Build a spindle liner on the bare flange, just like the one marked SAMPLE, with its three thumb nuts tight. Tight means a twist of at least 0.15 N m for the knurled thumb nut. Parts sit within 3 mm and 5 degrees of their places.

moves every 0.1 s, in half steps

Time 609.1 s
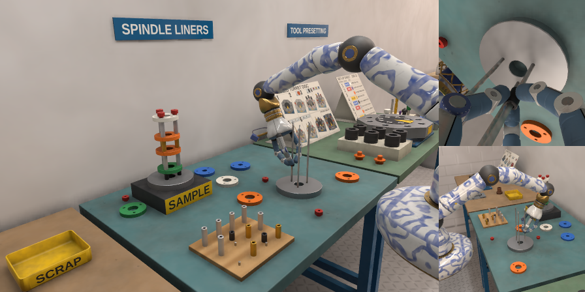C517 R555596505532588464537524590010t500489646i512507646m488507647e591510478

R502556499
R500540500
R500526500
R500518500
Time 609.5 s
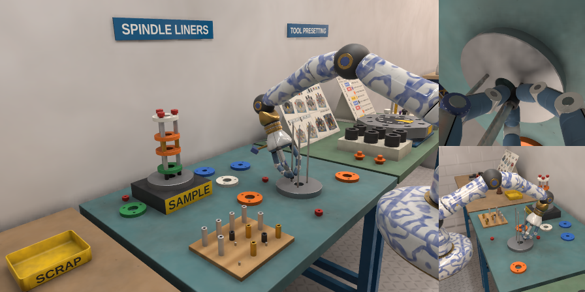C517 R555606505532588464537524590010t500489646i512507646m488507647e590514480

hold
hold
R502500499
hold
Rt500502499i496499499m506497497
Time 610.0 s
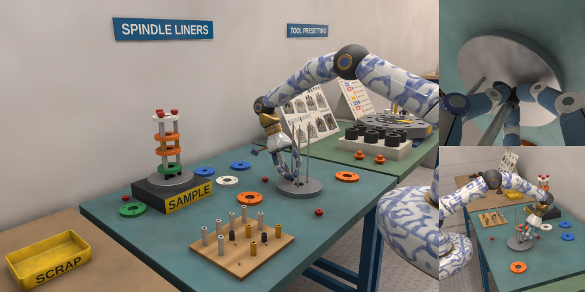C517 R555607505531588464537524590010t500489646i512507646m488507647e589514480

Rt500501500i498500500m502499499
R502502499t500499500i501500500m499500500
Rt500499500i501501500m499501500
Rt500498500i502501500m498501500
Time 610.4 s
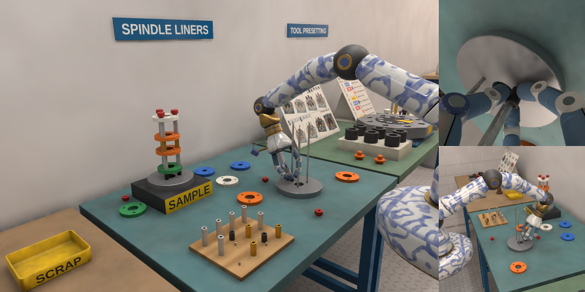C517 R555607505531588464537524590013t500488647i514507646m486508647e589515480

R500500500t500497500i502502500m498501500
Rt500493500i505503500m495503500
Rt500493500i505503500m497502500
Ri502502500
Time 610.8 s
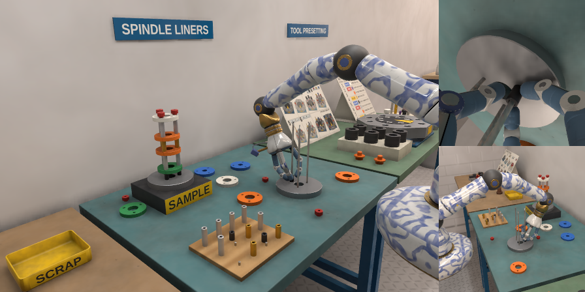C517 R555607505532588464537524590023t500482647i518510646m483510647e589515480

R497496502m499501500
R488488512t500499500
R480478521
R477470528
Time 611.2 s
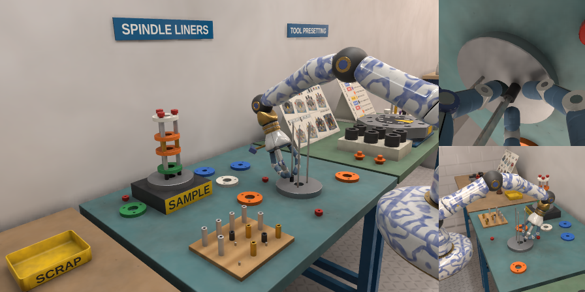C517 R553605508531588464537524590026t500479647i518511646m482511647e588517480

R476468526
R481472516500498500500
R484478500499494503500
R477484481498486508500
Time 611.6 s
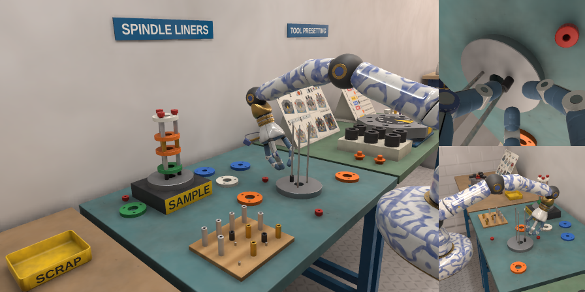C517 R549599511531588464535524591026t500479647i518511646m482511647e587520481

R465488465498480513500
R454492453497474515500
R448494447497468518500
R446496443498464520500
